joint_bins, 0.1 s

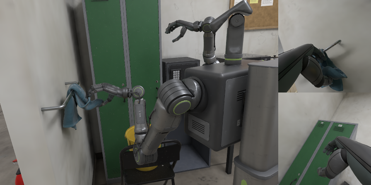R joints 76 32 124 42 -98 37, 629 -121 1391, 64 41 -64, 60 25 76, 60, tips 18 17 148, 25 94 149, 5 94 149, -15 95 145, -33 97 130. L joints 28 6 133 -71 -87 22, 565 456 1075, 34 76 -56, -23 -51 -83, 64, tips 18 -12 148, 25 -94 149, 5 -94 149, -15 -94 145, -32 -96 130. Torso joints 656. Camera -438 673 1400, 86 -42 -29, -46 -89 -6

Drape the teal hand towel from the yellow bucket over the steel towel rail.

128 128 128 128 128 128 133 128 128 128 128 128 128 128 128 128 128 128 128 128 128 128 131 117 130 126 131 122 157 128 127 128 128 128 128 128 128 128 128 128 128 128 128 128 128
